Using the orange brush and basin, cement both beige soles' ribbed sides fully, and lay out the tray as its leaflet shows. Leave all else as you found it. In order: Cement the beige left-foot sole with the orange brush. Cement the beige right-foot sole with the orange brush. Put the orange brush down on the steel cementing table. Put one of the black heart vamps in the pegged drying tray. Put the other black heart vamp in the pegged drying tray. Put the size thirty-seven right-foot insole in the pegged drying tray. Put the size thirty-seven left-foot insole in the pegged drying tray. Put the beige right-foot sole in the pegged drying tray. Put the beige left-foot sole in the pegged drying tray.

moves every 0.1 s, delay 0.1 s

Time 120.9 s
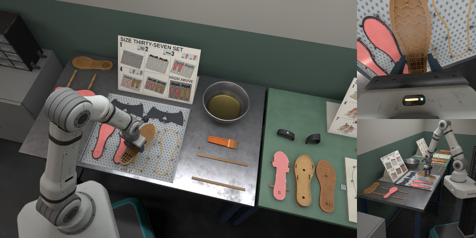C562 R459798375499600500587501451060e432657340

R556501492500484499500
R555503492500484500500
R551506493500485500500
R535512495500490499500
R517517498500495499500
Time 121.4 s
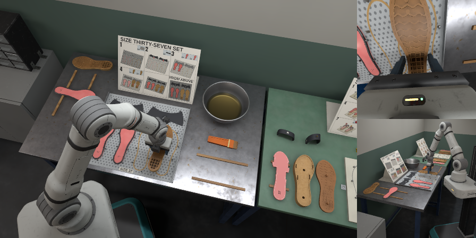C562 R484801371499600500597501475060e447664338

R505513500
hold
R500500500
hold
hold
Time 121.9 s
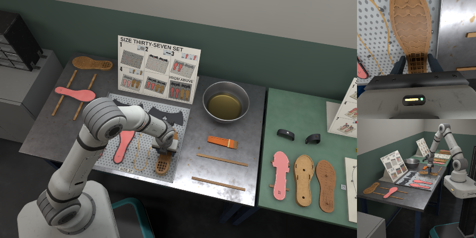C562 R485804370500600500597500476060e449666340

hold
R500505502
R499511503500501500500
R499515503
R500513501
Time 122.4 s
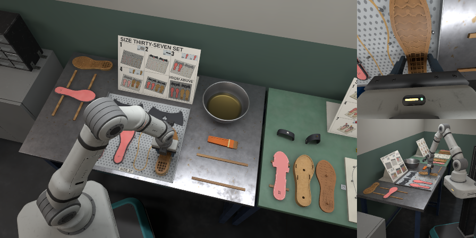C562 R485808371500600500597500476060e451668342

R500509499
R500505499
hold
R500500500
hold
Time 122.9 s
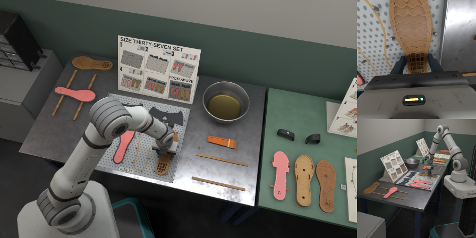C562 R485811371500600500597500476060e452670343

hold
R500500500500500500511
hold
hold
hold
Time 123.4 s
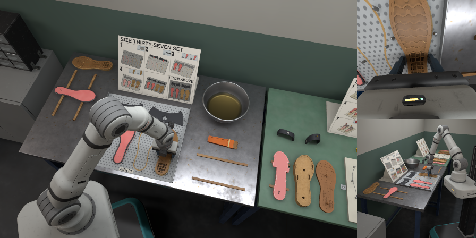C562 R485811371500600500597500476071e452670343

hold
hold
R500493500
R500485500
R500475500
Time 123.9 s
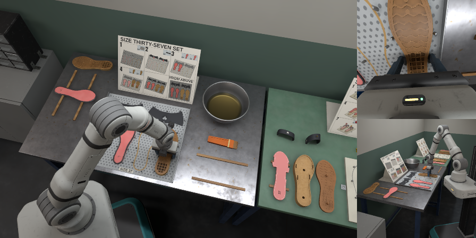C562 R485809371500600500597500476071e451668342

R500471500
R500473500
R500481500
R500490500
hold
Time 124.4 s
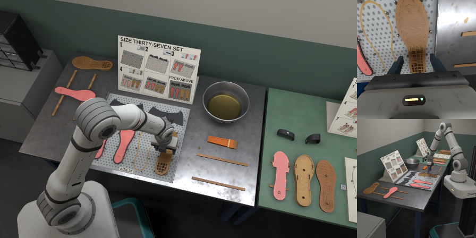C562 R485797371500600500597500476071e445662337

hold
hold
B503500501
B511500505
B522500511
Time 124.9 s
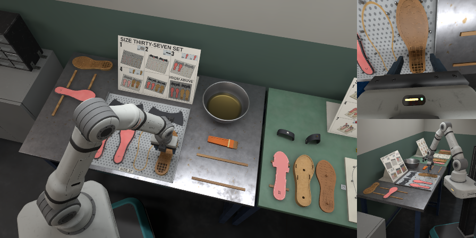C562 R485797372500600500597500476071e444662339

B533501518
B541501524
B546501528
B545501530
B541501529
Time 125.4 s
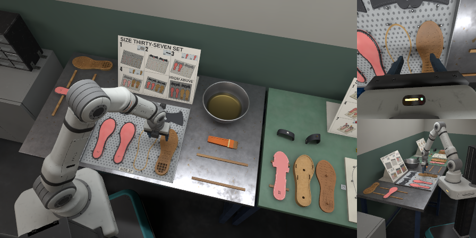C562 R472797396500600500598500480071e433662359

B533501526
B522502519
B510502512
hold
hold
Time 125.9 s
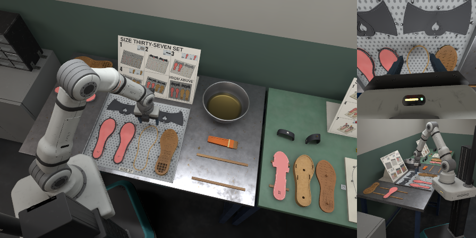C562 R464797408500600500599500485071e427662370

hold
R498500502500499500509 B500500500
R492500506500497500500
R484500513500493500500
R472500523500489500500
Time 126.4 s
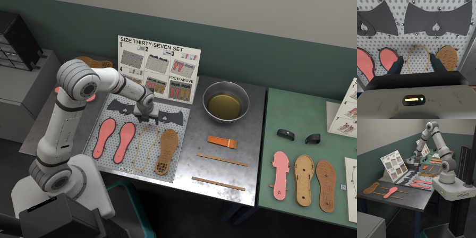C562 R462797409500600500599500488077e426662372

R464500530500485500500
R459500534500483500500
R459500535500482500500
R458500535500483500500
R458500534500483501500
